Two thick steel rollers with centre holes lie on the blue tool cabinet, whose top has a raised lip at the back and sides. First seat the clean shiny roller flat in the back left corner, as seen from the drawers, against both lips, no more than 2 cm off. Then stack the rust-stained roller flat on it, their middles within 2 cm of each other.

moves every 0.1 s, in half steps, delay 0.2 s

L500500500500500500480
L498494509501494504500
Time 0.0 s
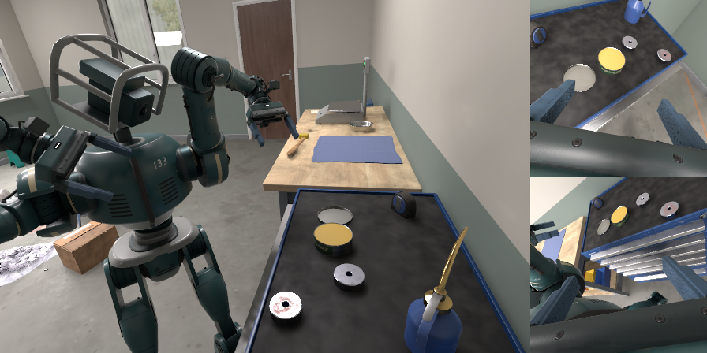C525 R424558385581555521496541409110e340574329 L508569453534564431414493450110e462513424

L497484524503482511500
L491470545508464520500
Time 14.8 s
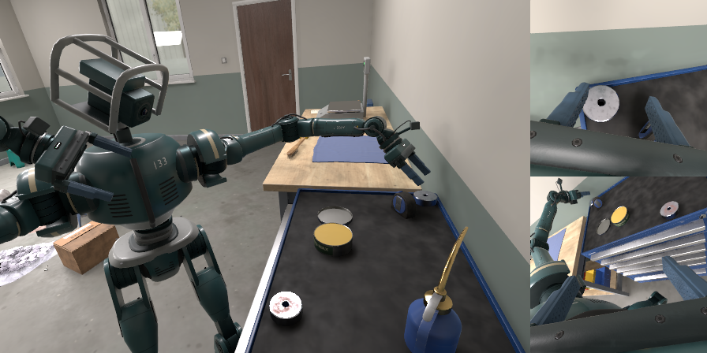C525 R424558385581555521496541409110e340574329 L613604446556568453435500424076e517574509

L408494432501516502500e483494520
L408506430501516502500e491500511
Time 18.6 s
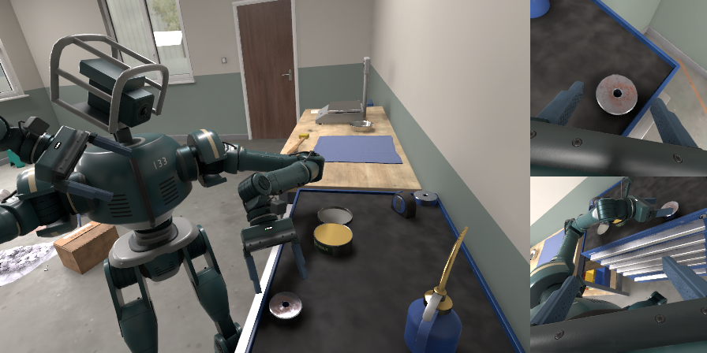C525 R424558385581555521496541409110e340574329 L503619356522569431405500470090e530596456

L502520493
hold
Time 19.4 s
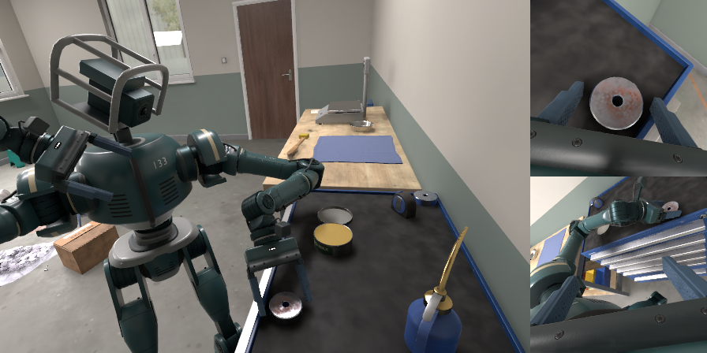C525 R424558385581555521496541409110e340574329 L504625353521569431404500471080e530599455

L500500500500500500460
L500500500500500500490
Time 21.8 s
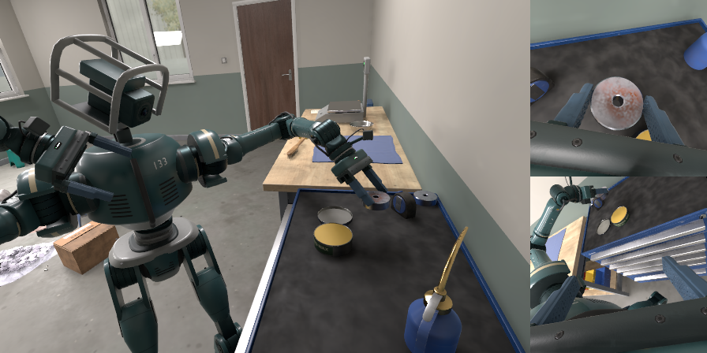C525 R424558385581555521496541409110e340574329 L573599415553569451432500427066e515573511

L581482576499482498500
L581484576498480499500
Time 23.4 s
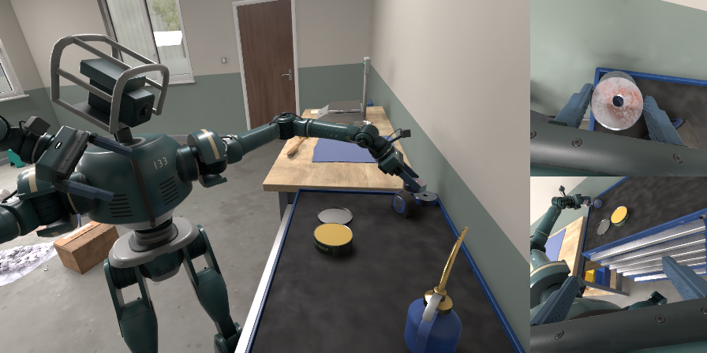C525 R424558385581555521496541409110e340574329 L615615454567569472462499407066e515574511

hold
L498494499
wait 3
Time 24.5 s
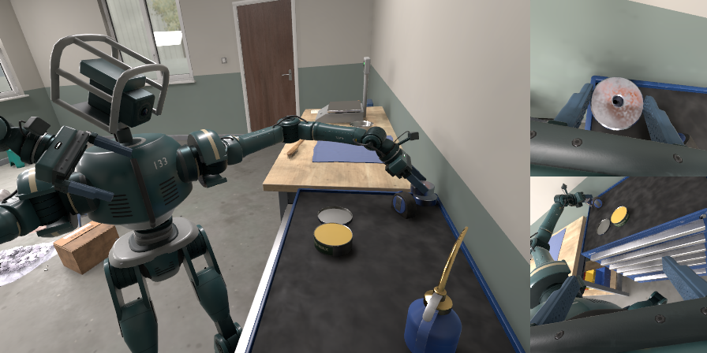C525 R424558385581555521496541409110e340574329 L621618451567569472462499408066e520577504

L501502502
hold
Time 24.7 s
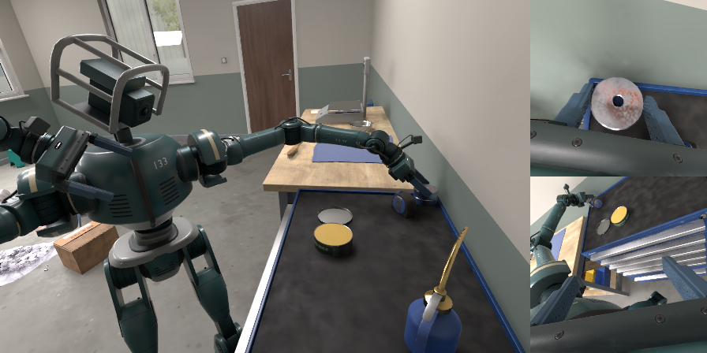C525 R424558385581555521496541409110e340574329 L623620450567569472462499408066e521578504

L498500501
hold
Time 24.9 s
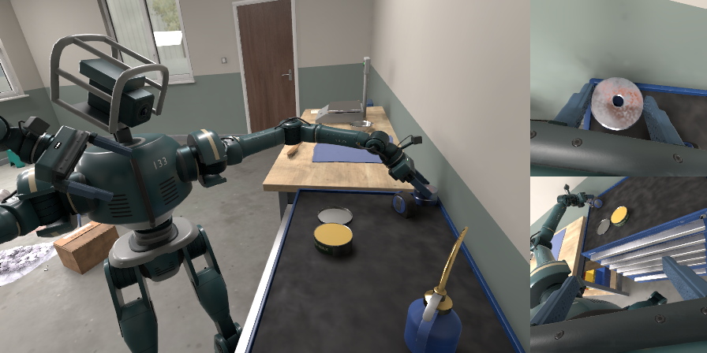C525 R424558385581555521496541409110e340574329 L622620450567569472462500408066e521578503

L498496501
L498496501500500500500
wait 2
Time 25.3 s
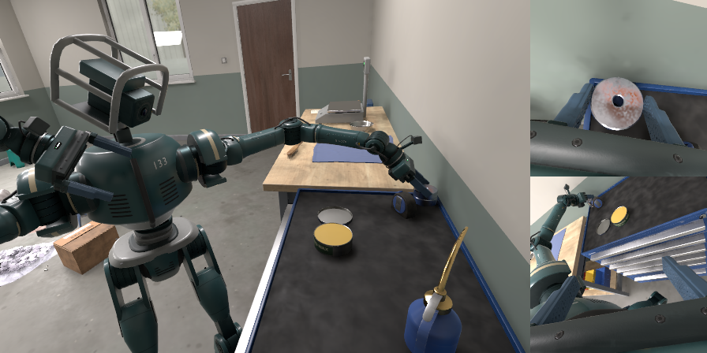C525 R424558385581555521496541409110e340574329 L622620450567569472462500408066e521578504

L500500500500500500510
hold
hold
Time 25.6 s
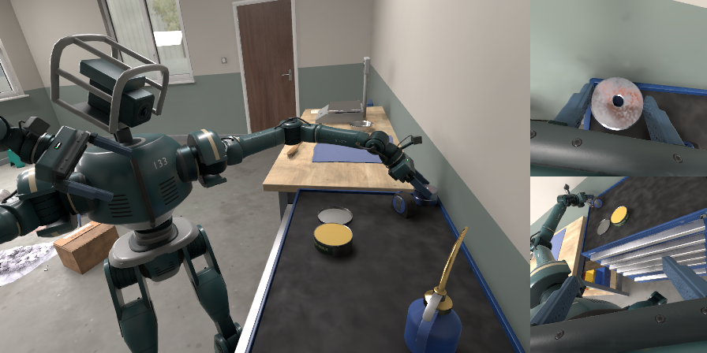C525 R424558385581555521496541409110e340574329 L622620450567569472462500408067e521578504

hold
L500500500
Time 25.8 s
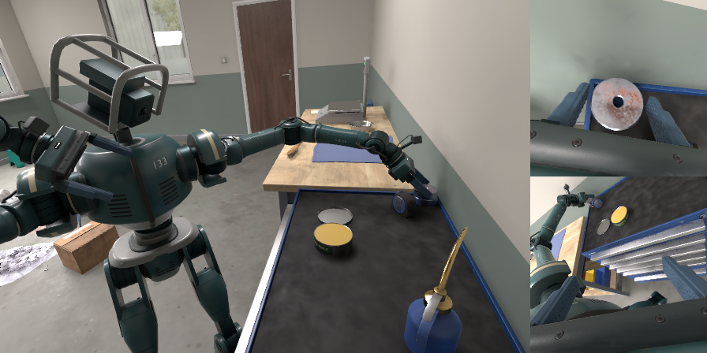C525 R424558385581555521496541409110e340574329 L622620450567568472462500408076e521578503

L498488501
L496472499
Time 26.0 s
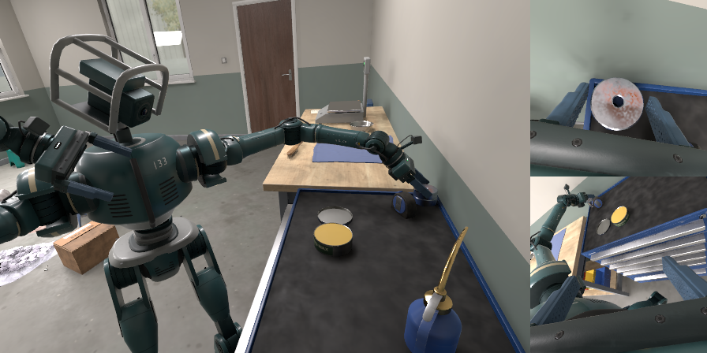C525 R424558385581555521496541409110e340574329 L622620450567569472462500408076e521578503

L492450502
L487430504
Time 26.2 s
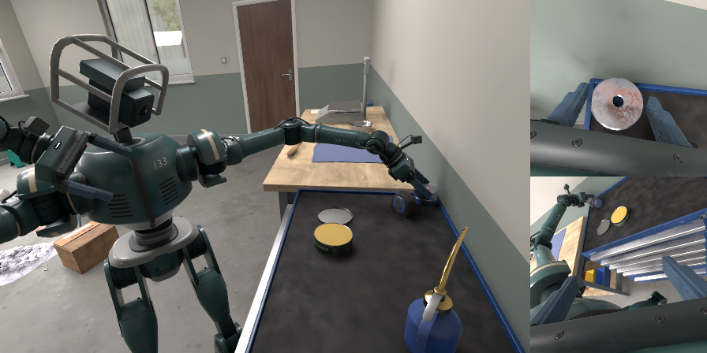C525 R424558385581555521496541409110e340574329 L622618450567569472462500408076e520577504

L470420511
L455418518
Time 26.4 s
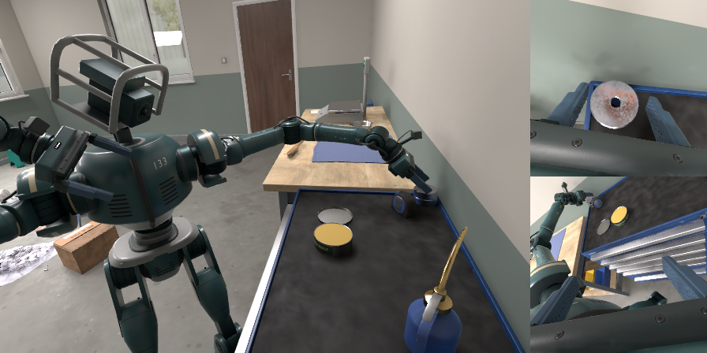C525 R424558385581555521496541409110e340574329 L621612451567569472462500407076e520577505

L444426523
L441442524
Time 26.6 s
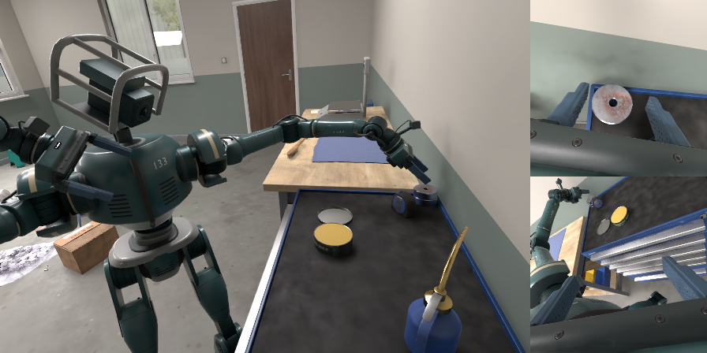C525 R424558385581555521496541409110e340574329 L618604452567568472462500407076e517575509

L448460522
L463474515
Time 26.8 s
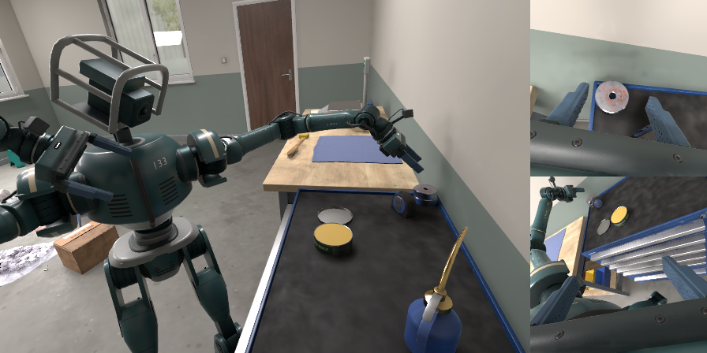C525 R424558385581555521496541409110e340574329 L612596455568568473462500407076e513573513

L481488508
L494496502
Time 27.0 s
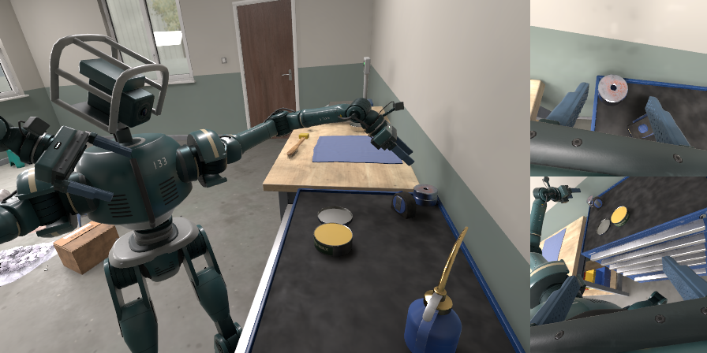C525 R424558385581555521496541409110e340574329 L606593457568568473462500407076e510571516

hold
L500500500
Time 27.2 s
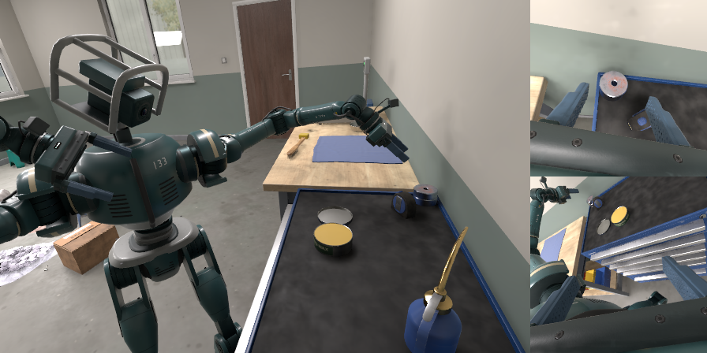C525 R424558385581555521496541409110e340574329 L605592457568568473462500407076e510571517

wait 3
L502502501
hold
hold
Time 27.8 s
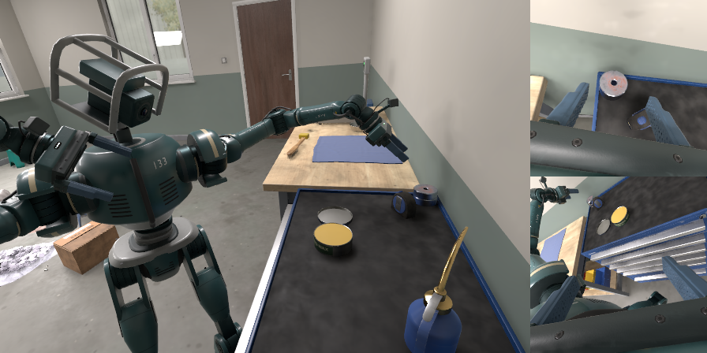C525 R424558385581555521496541409110e340574329 L605592457567569472462500407076e510571517

hold
hold
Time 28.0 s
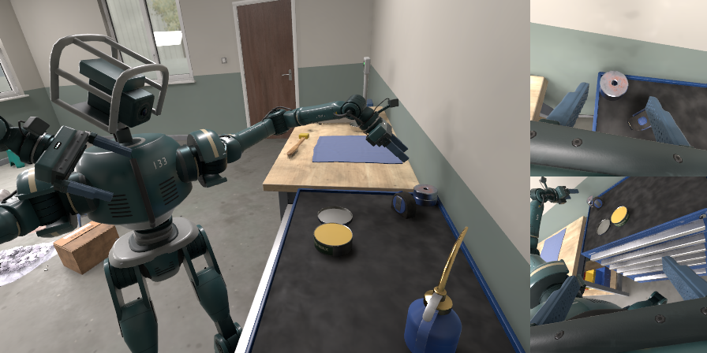C525 R424558385581555521496541409110e340574329 L605592458567569472462500407076e510571517

hold
hold
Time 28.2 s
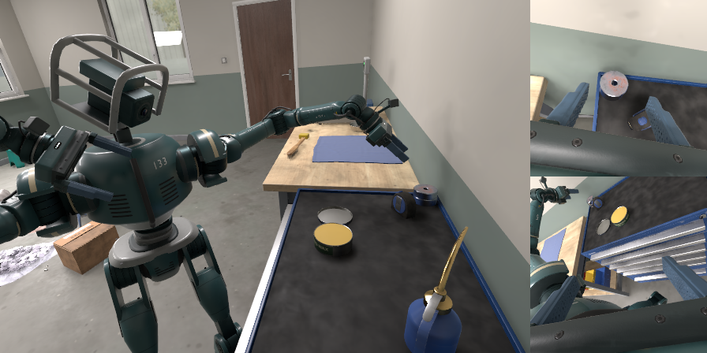C525 R424558385581555521496541409110e340574329 L605592458567569472462500407076e510571517

hold
hold
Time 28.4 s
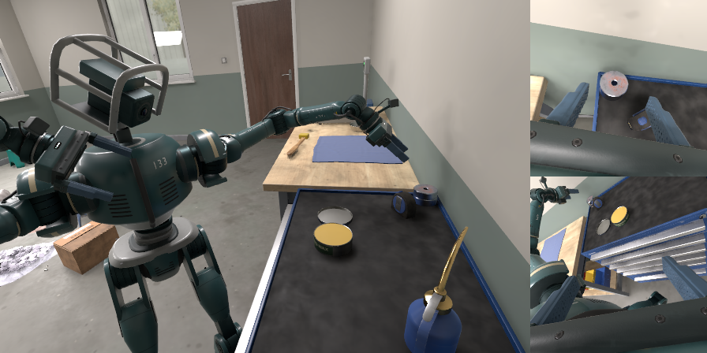C525 R424558385581555521496541409110e340574329 L605592458567569472462500407076e510571517

hold
hold
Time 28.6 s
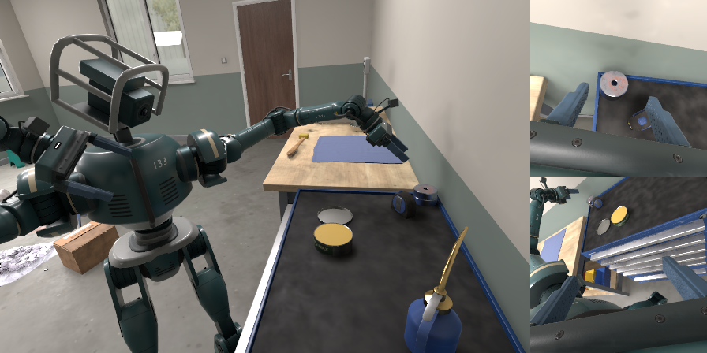C525 R424558385581555521496541409110e340574329 L605592458567569472462500407076e510571517

done
